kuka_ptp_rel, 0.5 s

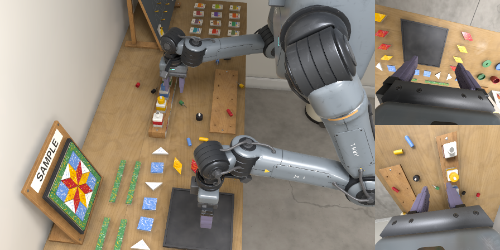R joints -4 10 -20 105 46 -101 67, 382 -224 156, 0 0 -100, 100 -3 0, 44. L joints -36 7 -1 136 28 -101 -23, 221 290 209, 0 0 -100, 0 100 0, 94. Torso joints 696. Base. Camera 218 822 1119, 7 -67 -74, -99 -11 0

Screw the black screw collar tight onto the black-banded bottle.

R: PTP_REL {A1 -17.26, A2 -2.05, A3 5.76, A4 11.25, A5 -17.89, A6 6.41, A7 -42.54}
L: PTP_REL {A1 0.11, A2 0.02, A3 -0.01, A4 -0.04, A5 -0.01, A6 -0.04, A7 0.03}
